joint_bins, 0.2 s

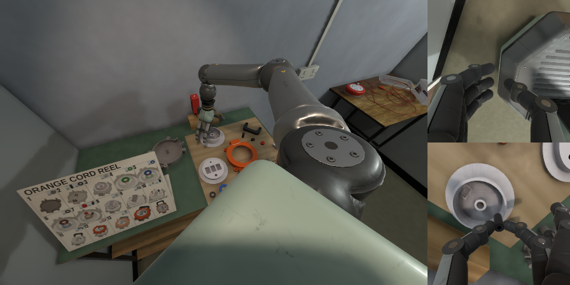R joints 79 57 -96 71 -74 4 -5, 544 -455 899, -3 8 -100, -33 94 9, 9, tips 0 -14 145, 23 80 144, 0 13 146, -23 78 145. L joints 19 25 -128 49 -1 -18 -146, 121 283 435, 1 -1 -100, 1 -100 1, 13, tips 0 17 145, 23 -15 147, 0 -15 147, -23 -15 147. Torso joints 817. Base. Head -46 52. Camera 106 -56 1537, 43 -44 -79, -72 -70 0

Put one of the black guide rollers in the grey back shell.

137 105 114 116 131 136 127 0 128 128 128 128 126 129 128 128 128 128 128 128 127 127 128 126 128 129 128 28 128 128 128 128 128 128 128 128 128 128 128 128 129 128 128 128 128 128
